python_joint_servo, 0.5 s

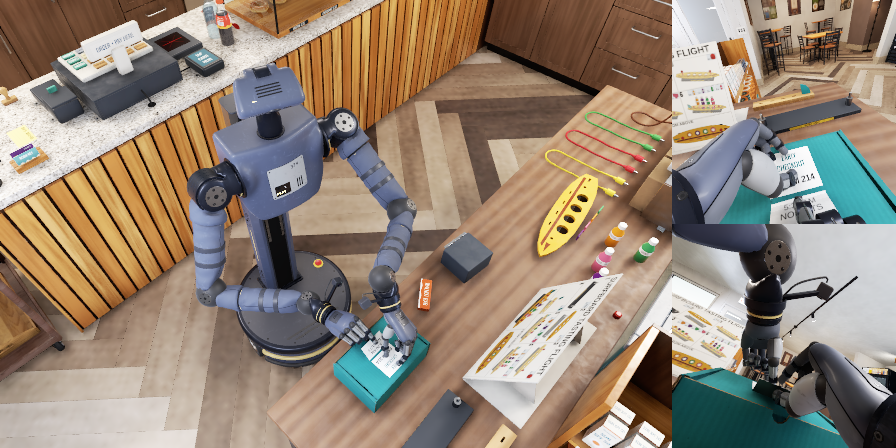R joints 19 24 -45 102 -67 -31 102, 611 -53 110, 84 33 -44, 47 -2 88, 3, tips 14 33 124, 16 58 125, 7 44 65, -10 42 58, -22 40 53. L joints 55 11 -58 80 17 -66 82, 680 -34 101, 22 -43 -87, -95 -28 -11, 13, tips 16 -27 124, 15 -67 126, 7 -44 74, -10 -40 66, -21 -39 60. Torso joints 684. Base. Camera 1031 -444 1349, -52 35 -78, 58 82 -2
right.servo_j([0.327, 0.414, -0.784, 1.773, -1.167, -0.542, 1.775])
right.gripper.move(0.003)
right.move_thumb(0.014, 0.033, 0.124)
right.move_index(0.016, 0.058, 0.125)
right.move_middle(0.007, 0.044, 0.065)
right.move_ring(-0.010, 0.042, 0.058)
right.move_little(-0.022, 0.040, 0.053)
left.servo_j([0.968, 0.193, -1.012, 1.404, 0.303, -1.153, 1.438])
left.gripper.move(0.013)
left.move_thumb(0.016, -0.027, 0.124)
left.move_index(0.015, -0.067, 0.126)
left.move_middle(0.007, -0.044, 0.074)
left.move_ring(-0.010, -0.040, 0.066)
left.move_little(-0.021, -0.039, 0.060)
torso.move(0.684)
base.move(0.000, 0.000, 0.000)

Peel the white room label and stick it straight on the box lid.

right.servo_j([0.316, 0.425, -0.783, 1.796, -1.155, -0.548, 1.763])
right.gripper.move(0.007)
right.move_thumb(0.015, 0.030, 0.124)
right.move_index(0.015, 0.061, 0.125)
right.move_middle(0.006, 0.044, 0.072)
right.move_ring(-0.010, 0.041, 0.065)
right.move_little(-0.021, 0.039, 0.059)
left.servo_j([0.965, 0.189, -1.017, 1.395, 0.296, -1.148, 1.440])
left.gripper.move(0.018)
left.move_thumb(0.013, -0.023, 0.125)
left.move_middle(0.006, -0.044, 0.074)
